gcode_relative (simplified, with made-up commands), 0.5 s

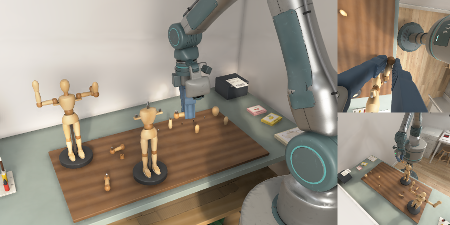R 453 172 251, -15 -4 -99, -99 2 15, 18. Camera -488 465 844, 83 -20 -51, -23 -97 0

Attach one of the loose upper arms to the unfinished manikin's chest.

G91 G1 X-18.8 Y114.7 Z51.6 A-0.3 B0.2 C9.8 S14.0
